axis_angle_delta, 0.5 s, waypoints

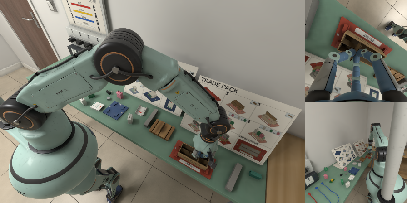R 273 -551 906, -1 -6 -100, -1 100 -6, 0, tips 0 -10 146, 5 4 146, -6 4 146. Base. Camera -69 -494 1537, 59 34 -73, 52 -86 2

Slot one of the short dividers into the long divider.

position: 0.0 0.0 -0.8; thumb: 0.0 1.0 -0.5; index: -1.2 -0.8 -0.8; middle: 1.2 -0.7 -0.8
base: 0.0 0.0 0.0
